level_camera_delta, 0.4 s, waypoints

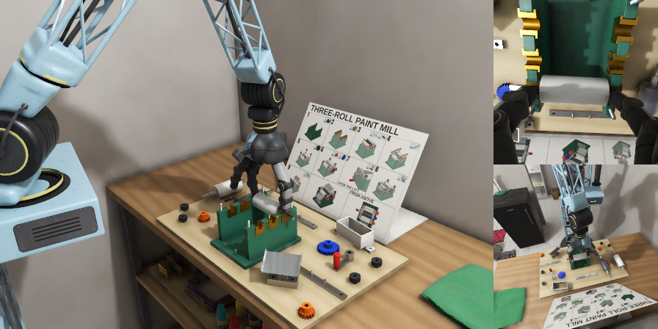R 22 581 1115, 0 100 0, -62 0 79, 96, tips 0 -64 180, 30 107 170, 0 54 182, -30 108 170. Base. Camera 720, -2 41 91, 100 6 0

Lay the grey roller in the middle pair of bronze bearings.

R500504499500500500556t500476498i500518487m500536496r500518487 B500500500
